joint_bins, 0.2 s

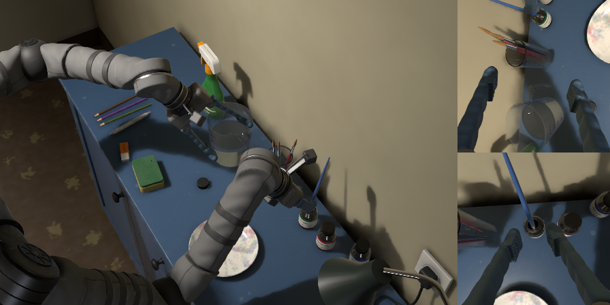R joints 33 13 4 101 143 127 -40, 654 -366 939, 54 -9 -84, -17 -99 0, 36. L joints 79 7 -74 87 -145 82 120, 616 -168 1033, 44 -46 -77, -76 27 -59, 100. Camera -57 -838 2131, 45 45 -77, 69 -72 -2

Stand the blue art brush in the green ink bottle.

118 146 138 150 141 147 111 155 128 128 128 128 128 128 128 206
